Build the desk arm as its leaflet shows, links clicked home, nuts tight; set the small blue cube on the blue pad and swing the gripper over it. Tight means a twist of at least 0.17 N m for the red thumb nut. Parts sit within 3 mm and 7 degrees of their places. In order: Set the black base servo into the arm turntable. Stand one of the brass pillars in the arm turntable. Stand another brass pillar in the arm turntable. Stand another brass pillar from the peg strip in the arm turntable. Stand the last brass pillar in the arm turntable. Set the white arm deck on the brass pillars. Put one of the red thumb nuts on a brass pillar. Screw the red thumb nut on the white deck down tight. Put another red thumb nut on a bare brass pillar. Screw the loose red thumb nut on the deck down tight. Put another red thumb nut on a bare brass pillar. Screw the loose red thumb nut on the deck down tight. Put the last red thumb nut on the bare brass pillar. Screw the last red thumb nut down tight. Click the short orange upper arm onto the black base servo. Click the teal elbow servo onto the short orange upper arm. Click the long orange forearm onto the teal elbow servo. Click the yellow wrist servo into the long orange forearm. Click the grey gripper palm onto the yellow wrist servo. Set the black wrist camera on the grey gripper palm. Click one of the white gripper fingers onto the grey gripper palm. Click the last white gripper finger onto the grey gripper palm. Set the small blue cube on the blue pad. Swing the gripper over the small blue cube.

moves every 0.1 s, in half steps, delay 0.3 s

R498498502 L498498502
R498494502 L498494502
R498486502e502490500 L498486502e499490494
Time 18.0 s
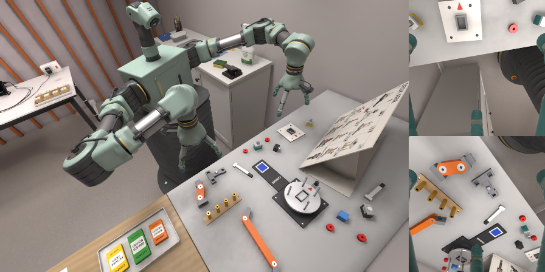C546 R473627354500600500561500580142t500418647i571541647m429541647e414581318 L571633417500600500440500420142t500582647i571459647m429459647e555579486

R498472500e502476500 L498472500e499478494
R498458500e502462500 L498458500e501462494
R498446502e502450500 L498446500e501452494
R498436502e504442501 L498436502e499442494
R498434502e504440501 L498432502e499440494
R498438502e502444502 L498436502e499444494
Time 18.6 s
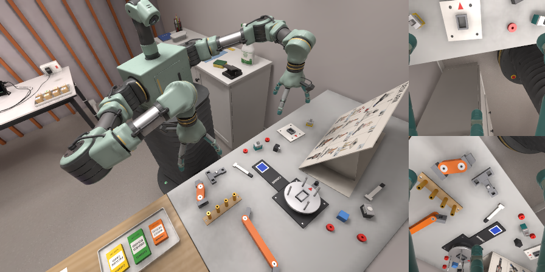C546 R473623354500600500561500580142t500418647i571541647m429541647e414576318 L571628417500600500440500420142t500582647i571459647m429459647e555573486

R498442502e502448502 L498442502e499448494
R498448502e504452501 L498450502e499454494
R498452500e504456499 L498452500e499456494
R498450500e504454499 L498450500e501454494
R498448502e504450499 L498446500e501450494
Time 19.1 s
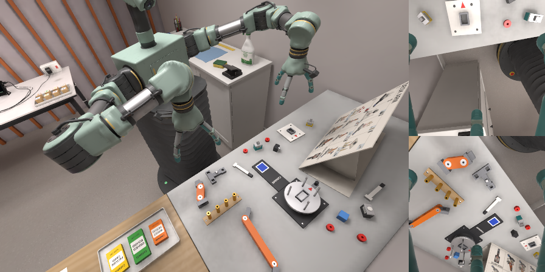C546 R473609354500600500561500580142t500418647i571541647m429541647e414563318 L571615417500600500440500420142t500582647i571459647m429459647e554560486

R498442502e502444500 L496442503e499446494
R498446502e502448500 L496446503e499450494
R498448502e502452500 L498448502e499452494
R498452502e504454499 L498452502e501456494
R498446502e504450499 L498446502e501450494
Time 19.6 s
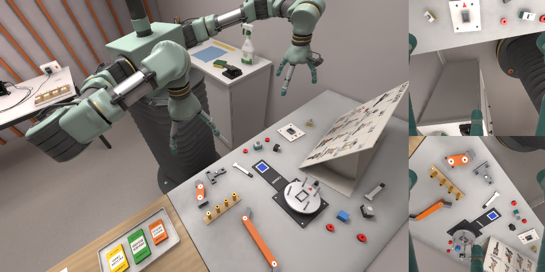C546 R473598354500600500561500580142t500418647i571541647m429541647e414552318 L571604417500600500440500420142t500582647i571459647m429459647e554549486

R498444502e504446499 L498444502e501448494
R498444502e504446499 L498444502e501446494
R498452502e502450500 L498452502e501452494
R498464500e502464500 L496464503e501464494
R498480500e502478500
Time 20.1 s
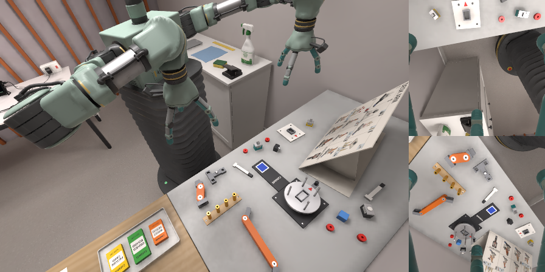C546 R473587354500600500561500580142t500418647i571541647m429541647e414541318 L571592417500600500440500420142t500582647i571459647m429459647e554538486

Re504496499
hold
hold
hold
L498494502
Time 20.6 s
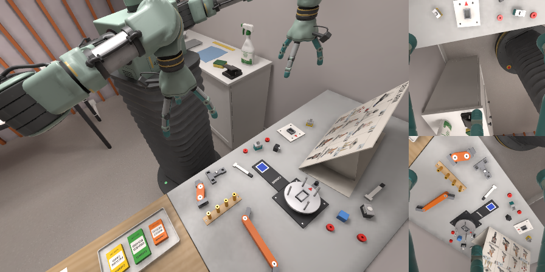C546 R473582354500600500561500580142t500418647i571541647m429541647e414536318 L571587417500600500440500420142t500582647i571459647m429459647e555533486

hold
B500501497
B501503491
B502505483
B502507475
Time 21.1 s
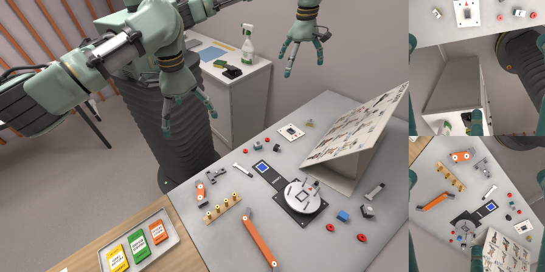C546 R473582354500600500561500579142t500418647i571541647m429541647e414536318 L571587417500600500439500420142t500582647i571459647m429459647e555533486

B503509467
B504512460
B505514453
B505516446
B506517440
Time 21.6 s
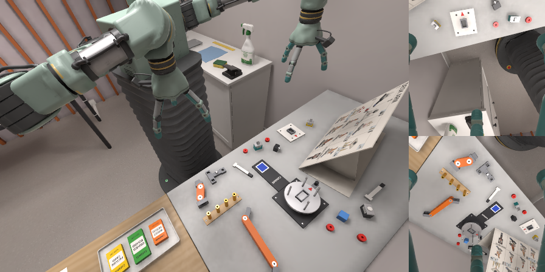C546 R466582352500600500568500573142t500418647i571541647m429541647e404536322 L570587405500600500432500427142t500582647i571459647m429459647e561533475

B507519434
B508521429
B508522424
B509523421
B509523417
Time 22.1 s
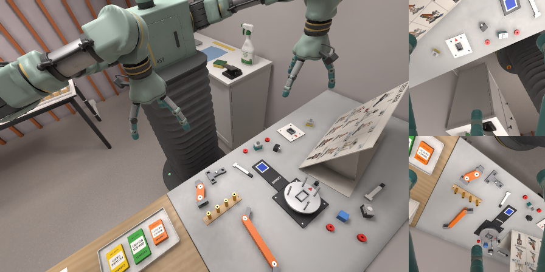C546 R451582350500600500583500556142t500418647i571541647m429541647e384536334 L564587379500600500418500443142t500582647i571459647m429459647e570533450

B510524415
B510525413
B510526412
B510525411
B510525412
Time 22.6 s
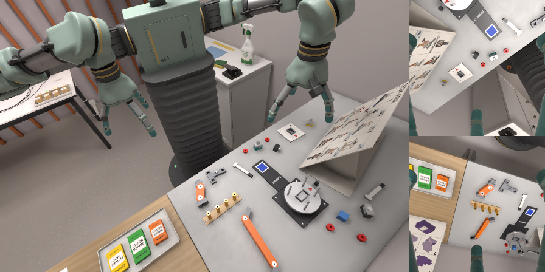C546 R430582353500600500596500530142t500418647i571541647m429541647e361536358 L547587348500600500405500470142t500582647i571459647m429459647e573533413

B509525413
B509524415
B509523418
B509523422
B508522425
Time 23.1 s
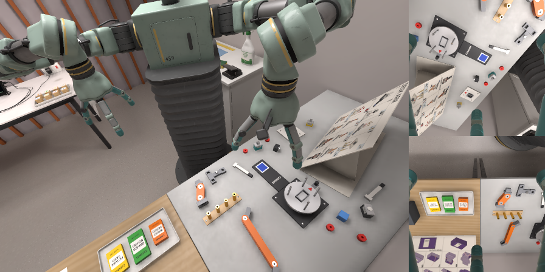C546 R410582363500600500600500498142t500418647i571541647m429541647e346536389 L520587322500600500400500501142t500582647i571459647m429459647e565533376

B508520429
B507518435
B506517441
B505516447
B505514454
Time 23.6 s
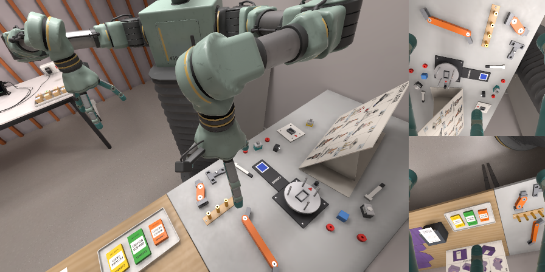C546 R397582375500600500596500472142t500418647i571541647m429541647e342536417 L492587307500600500404500527142t500582647i571459647m429459647e549533347

B504511461
B503509469
B502507476
B502505484
B501502492
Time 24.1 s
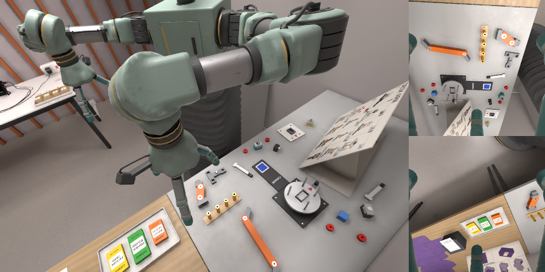C546 R390582384500600500591500458142t500418647i571541647m429541647e343536434 L473587302500600500409500542142t500582647i571459647m429459647e537533332

hold
hold
R490506510500480500500t500502500i499499500m501499500 L519506505500486500500t500498500i498501500m502501500
R474516517500458500500t500510500i492495500m508495500 L541518505500468500500t500490500i491505500m509505500
R458526526500430500500t500512500i490494500m510494500 L574532506500446500500t500488500i490506500m510506500
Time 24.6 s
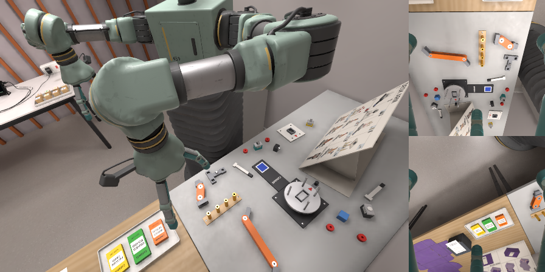C546 R389582386500600500589500455142t500418647i571541647m429541647e343536437 L469587301500600500411500545142t500582647i571459647m429459647e534533330

R449534531498412500500t500510500i491495500m509495500 L595542508500428500500t500490500i490506500m510506500
R441538536498402500500t500507499i491495499m509495499 L615552509500412500500t500493500i491506500m509506500
R440540539498396500500t500506500i491495500m509495500 L628560510500402500500t500494500i490506500m510506500
R438540539500394502500t500505500i491495500m509495500 L634562511500396500500t500495500i490505500m510505500
R437540537500394502500t500506500i490494500m510494500 L636564511500396500500t500494500i490505500m510505500
